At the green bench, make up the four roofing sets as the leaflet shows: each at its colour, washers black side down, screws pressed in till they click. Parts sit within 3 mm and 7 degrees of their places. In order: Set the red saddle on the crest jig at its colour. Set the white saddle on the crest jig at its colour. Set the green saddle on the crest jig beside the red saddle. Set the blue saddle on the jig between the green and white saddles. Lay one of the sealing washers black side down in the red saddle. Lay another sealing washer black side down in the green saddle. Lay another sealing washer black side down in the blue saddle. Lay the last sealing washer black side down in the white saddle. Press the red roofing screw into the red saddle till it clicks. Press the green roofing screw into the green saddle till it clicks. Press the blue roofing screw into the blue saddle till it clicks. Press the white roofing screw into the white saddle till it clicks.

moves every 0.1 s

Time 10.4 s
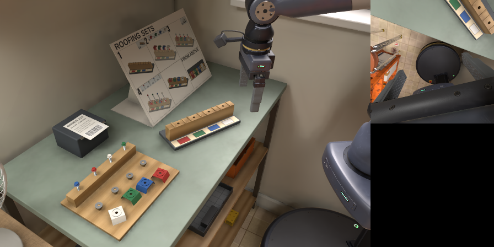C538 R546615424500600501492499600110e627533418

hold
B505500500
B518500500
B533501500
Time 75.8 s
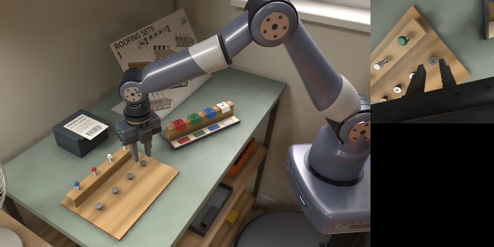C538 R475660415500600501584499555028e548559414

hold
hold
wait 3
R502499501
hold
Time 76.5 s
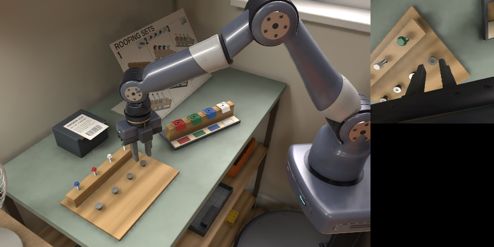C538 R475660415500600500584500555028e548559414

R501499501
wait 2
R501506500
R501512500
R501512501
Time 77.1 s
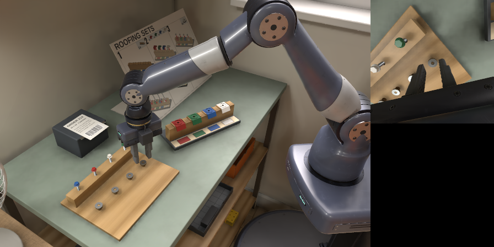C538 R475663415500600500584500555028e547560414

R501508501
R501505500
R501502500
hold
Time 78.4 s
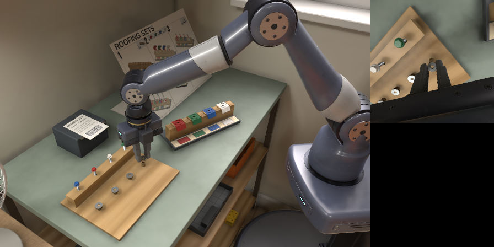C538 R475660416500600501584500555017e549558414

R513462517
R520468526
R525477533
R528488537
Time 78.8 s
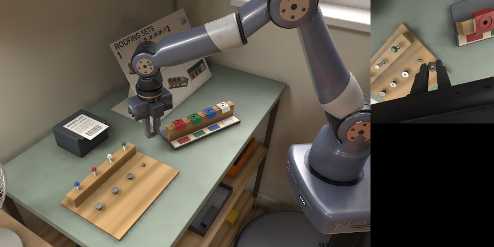C538 R482647424500600500584500555017e559550418

R529495539
R530500539
R528503537
R522506529
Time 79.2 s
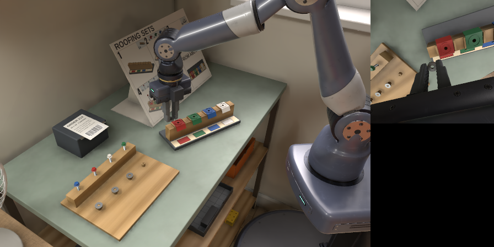C538 R496646443500600500584500555017e567545425

R515507520
R509505511
hold
hold
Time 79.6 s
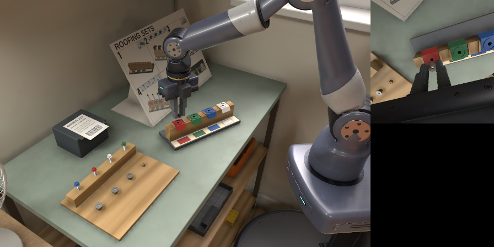C538 R501648449500600500584499555017e569544427

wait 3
R500500500
hold
hold
R501500500
hold
R501501500
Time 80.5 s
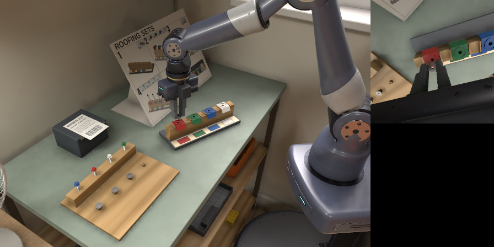C538 R500648448501600500584499555017e569544427

R500507501
R500512502
R500512501
R500508500
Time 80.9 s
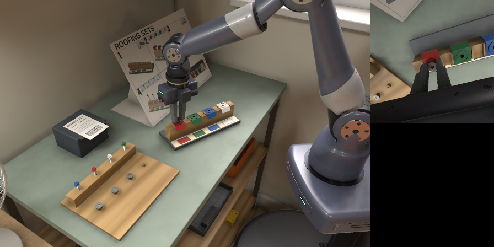C538 R500653449501600500584499555017e567546428

R500505500
hold
R501500500
hold
hold
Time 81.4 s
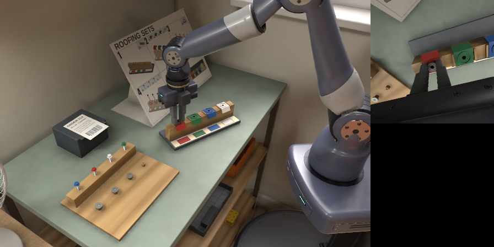C538 R500654449501600500583499555017e566546428

hold
R500500500500500500510
R501500500500500500508
R501499500
hold
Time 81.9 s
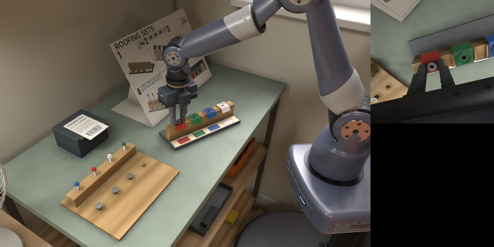C538 R500654449501600500583499555025e566546428

hold
hold
R497489495
R491480488500500500503
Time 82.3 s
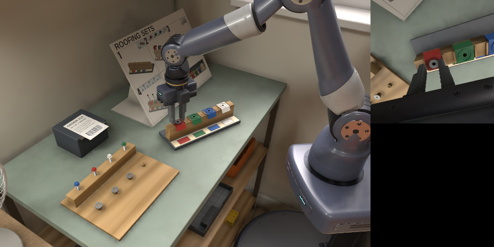C538 R499652448501600500583499555025e566546427

R483485475
R476494464
R472499458
R472500458
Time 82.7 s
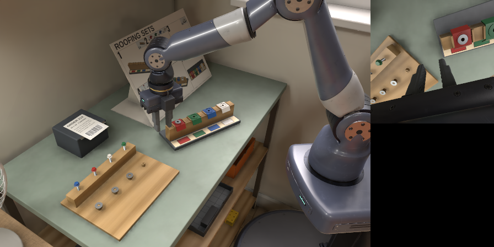C538 R488648432501600501584499555028e562548421

R473500459
R472499458
R472499458
R473501460
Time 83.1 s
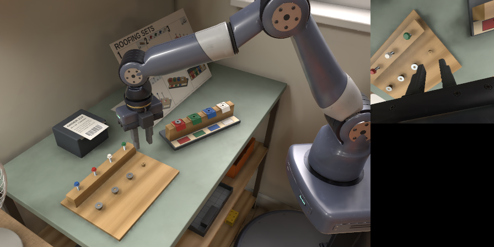C538 R475648413501600501584499555028e553554414

R476510465
R480520470
R488526482
R496524494
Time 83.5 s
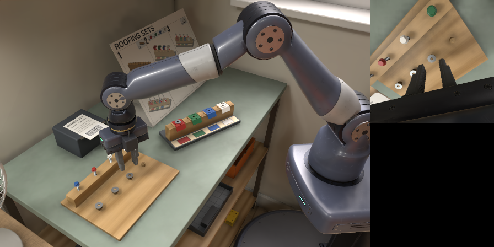C538 R467658402501600501584499555028e544563408

R500514499
hold
hold
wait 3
R501499502
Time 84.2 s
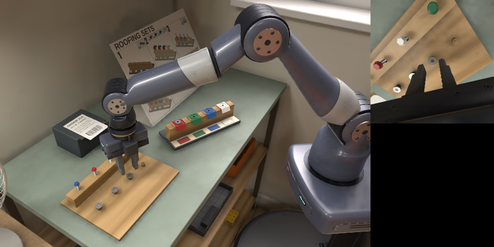C538 R467660402501600501584499555028e543565408

hold
hold
hold
R501505500
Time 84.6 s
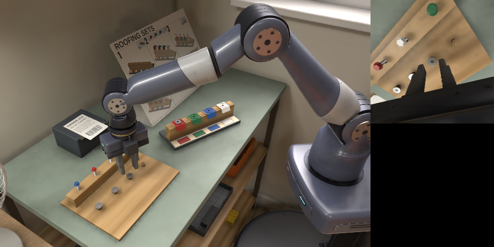C538 R467660403500600501584499555028e543565408

R501511500
R501512500
R500509501
R501505501
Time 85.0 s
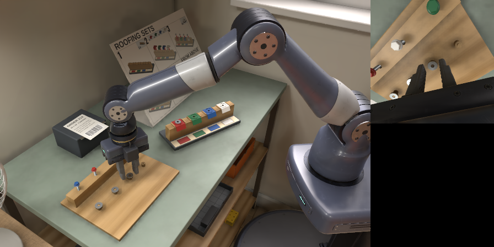C538 R467665403501600501584499555028e542567408

R501502501
hold
R501500500500500500488
hold
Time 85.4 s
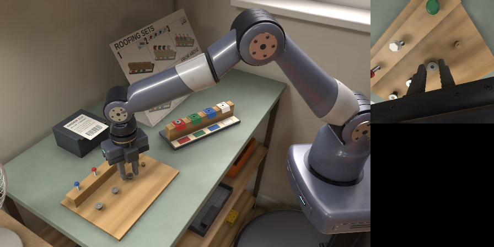C538 R467665403501600501584499555021e542567408

hold
hold
hold
hold
R502485502500500500496
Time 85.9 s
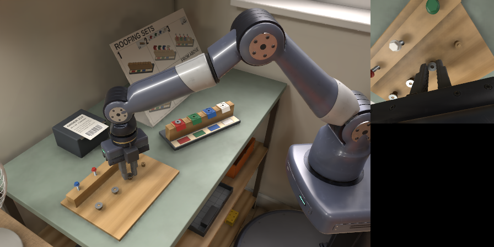C538 R467665403501600501584499555017e542567407

R505471505
R512464514
R520464523
R526470531
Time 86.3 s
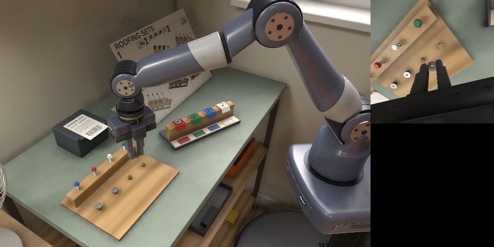C538 R473650410500600501584499555017e549558411

R531479537
R533488539
R534492540500500500500
R534496540
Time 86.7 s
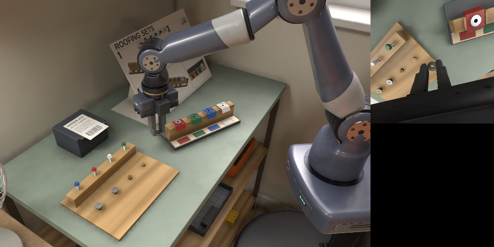C538 R488645427500600500584500555017e561548418

R534498541
R533500540
R534501540
R534502540
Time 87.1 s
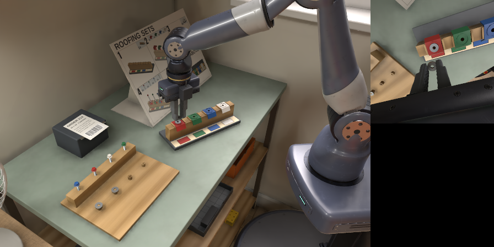C538 R503645445500600500583500555017e571543424

R532503539
R525505531
R519507522
R510504511
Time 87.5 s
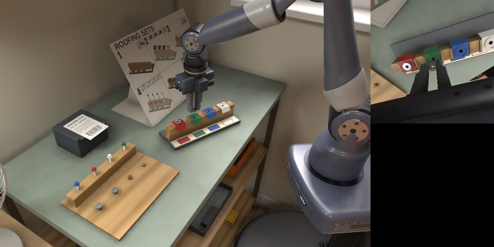C538 R513648456500600500583500555017e577541429

R504501503
hold
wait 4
R499500499
hold
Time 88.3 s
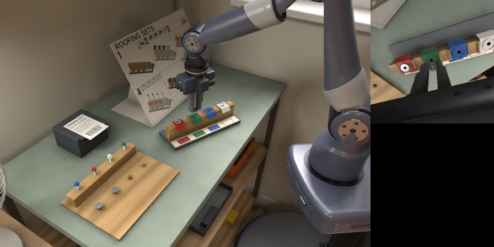C538 R513648457501600500583499555017e577541429

hold
hold
R500507500
R500514501
R500513501
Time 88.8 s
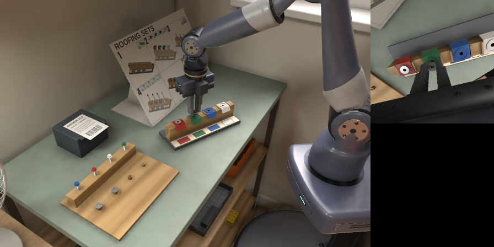C538 R513651457501600500583499555017e575542430

R500508500
R500505500
R501503500
hold
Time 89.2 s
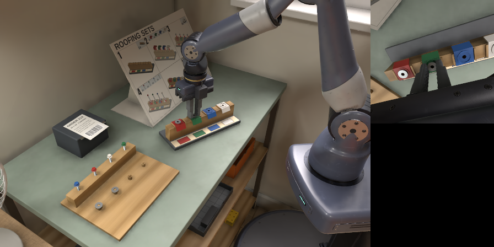C538 R513654457501600500583499555017e574543430

hold
hold
R500499500500500500510
R500499500500500500508
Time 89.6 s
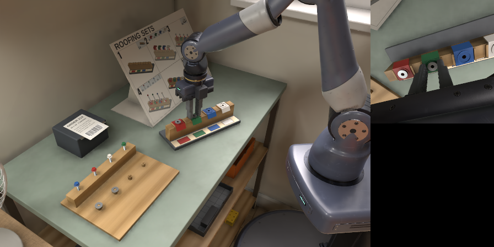C538 R513654457501600500583499555025e574543430

hold
R501500500
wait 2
R496487495
R490477487500500500503
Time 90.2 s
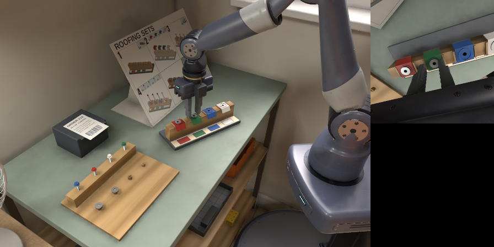C538 R512652456501600500584499555025e574542430

R480481474
R471491463
R467497457
R467499457
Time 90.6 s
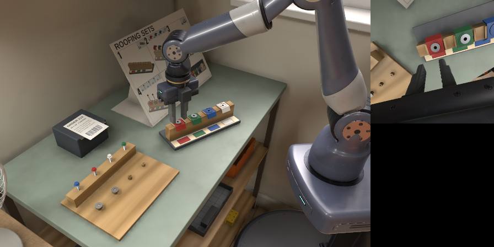C538 R499647439501600501583499555028e570543424

R467500457
R467500457
R467499457
R467499457
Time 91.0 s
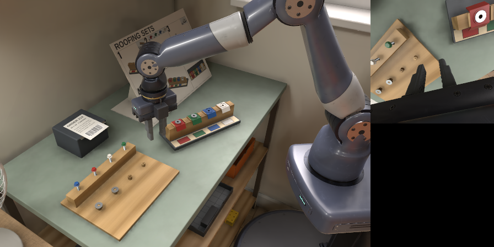C538 R483647420501600501584499555028e560549417

R468500457
R468500457
R468499458
R468501459
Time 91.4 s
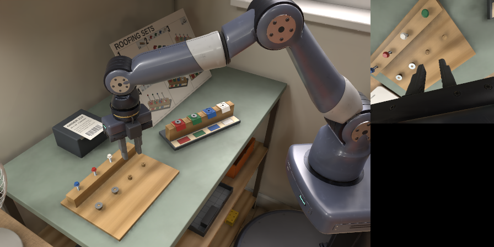C538 R468647401501600501584499555028e549558408

R471512463
R476523469
R486528482
R494527492
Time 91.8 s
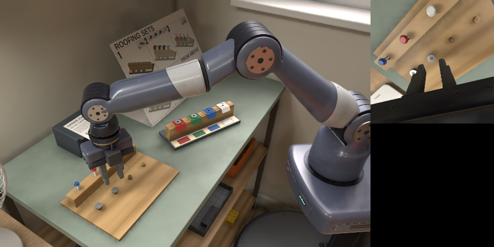C538 R459657390501600501584499555028e539571402

R499516499
hold
hold
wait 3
R501499501
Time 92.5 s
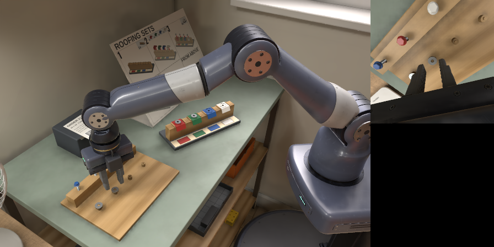C538 R459660390501600501584499555028e538573401

hold
R501498501
hold
R501499501
hold
R501503501
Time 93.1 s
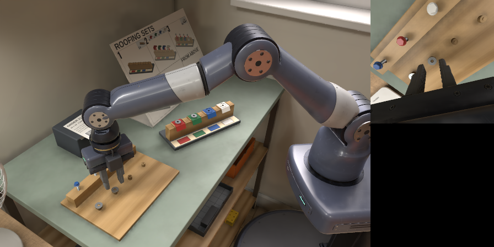C538 R459660390501600501584499555028e538573401

R500509501
R500512501
R501511501
R501507501
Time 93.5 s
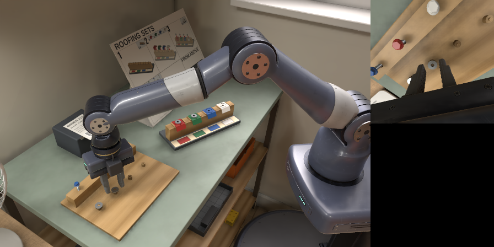C538 R459664390501600501584499555028e537575401

R501503500
R501501500
hold
hold
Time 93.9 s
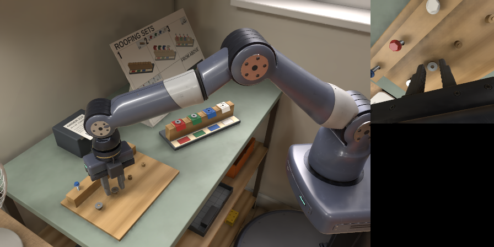C538 R459666390500600501584499555028e537575401

R501499501500500500488
hold
hold
hold
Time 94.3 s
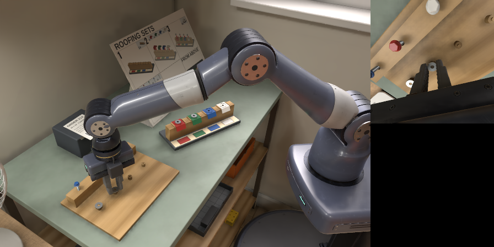C538 R459666390501600501584499555017e537575401

hold
hold
R503485502500500500496
R507470506
R516464517
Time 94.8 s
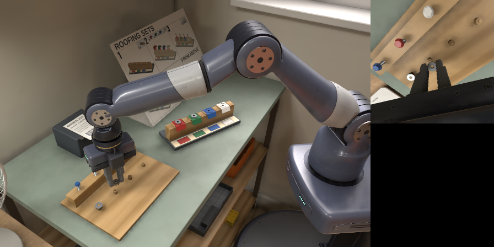C538 R461657392500600501584499555017e539571402

R524467528
R530474535
R534481539
R535487540
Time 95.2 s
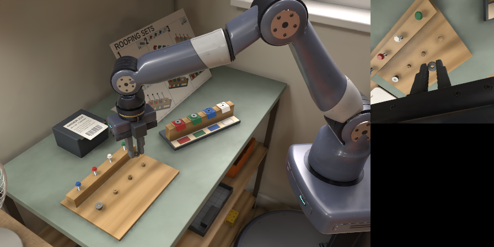C538 R475647407500600500584500555017e551557409

R535491541500500500500
R536495541
R536497541
R535498541
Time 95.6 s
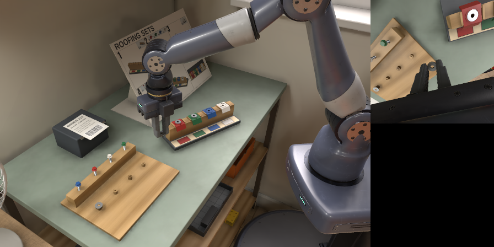C538 R490645425500600500583500555017e563547417

R536499541
R536499541
R535500541
R536501541
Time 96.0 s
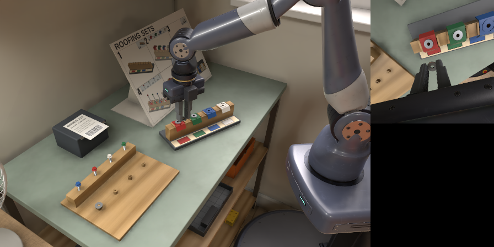C538 R506645443500600500583500555017e574541423

R536501541
R535501541
R534503540
R528505532
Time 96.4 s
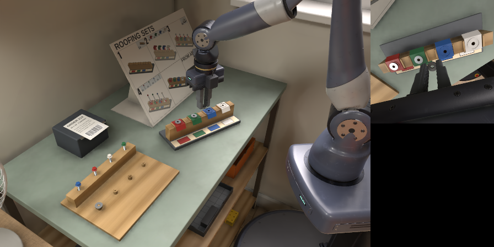C538 R522647461500600500583500555017e582539429

R520506523
R511504512
hold
hold
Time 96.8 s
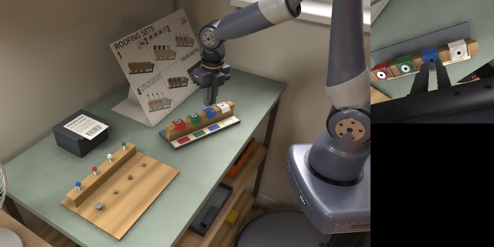C538 R526648465501600500583499555017e584538431

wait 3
R500500500
hold
R500500499
hold
R500500500
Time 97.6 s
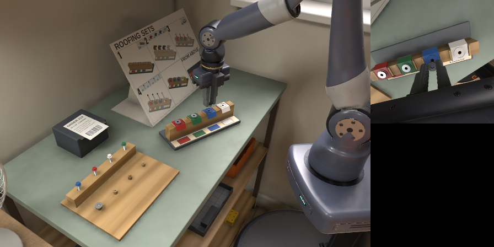C538 R526648465501600500583499555017e584538431

hold
R500503500
R500510500
R501513500
R501511500
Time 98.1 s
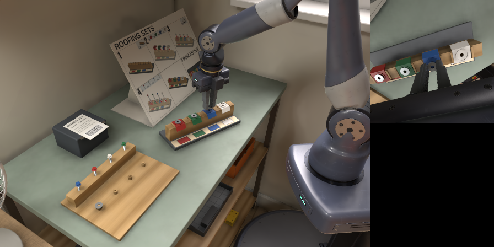C538 R525652465501600500583499555017e582539432

R500506500
R500503500
hold
hold
